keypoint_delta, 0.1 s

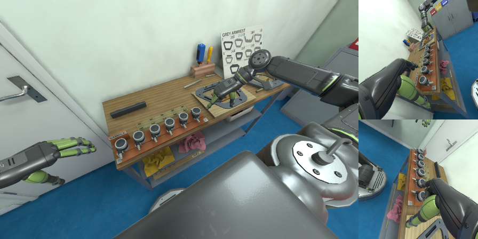R 190 407 394, 1 100 -2, -99 0 -14, 72, tips 15 -12 123, 15 106 124, 6 44 74, -10 40 66, -21 39 59. L -304 360 111, 20 95 23, -61 31 -73, 96, tips 15 12 123, 21 -106 124, 4 -106 125, -13 -107 122, -28 -104 102. Base. Head -30 52. Camera 557, 0 79 61, 100 0 0

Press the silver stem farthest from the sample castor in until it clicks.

done
